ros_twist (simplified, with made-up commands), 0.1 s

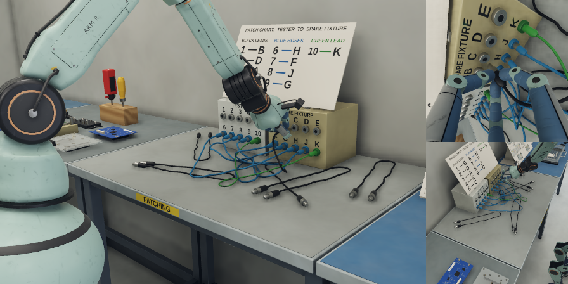R 619 -108 116, 79 13 -59, -61 12 -78, 10, tips 0 -12 146, 12 5 145, -13 5 145. Base. Camera -370 -846 415, 67 69 -26, 71 -70 -4

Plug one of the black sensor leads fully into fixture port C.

twist: {linear: {x: 0.026, y: -0.004, z: 0.008}, angular: {x: 0.00, y: -0.11, z: -0.04}}
gripper: {position: 0.000}
thumb: {thumb_x: 0.000, thumb_y: 0.000, thumb_z: 0.000}
index: {index_x: 0.000, index_y: 0.000, index_z: 0.000}
middle: {middle_x: 0.000, middle_y: 0.000, middle_z: 0.000}
cmd_vel: {linear: {x: 0.000, y: 0.000}, angular: {z: 0.00}}
